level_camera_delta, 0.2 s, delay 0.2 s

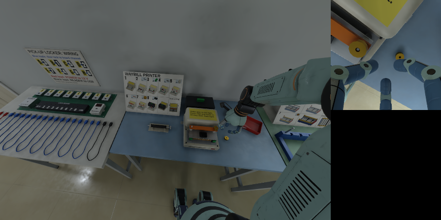R 350 555 315, 0 100 0, 100 0 2, 28, tips 0 -22 146, 20 11 146, -19 11 147. Base. Camera 692, 0 78 63, 100 0 0

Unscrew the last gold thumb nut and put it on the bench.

R473479504500592501500t500500500i500500500m500500500 B500500500
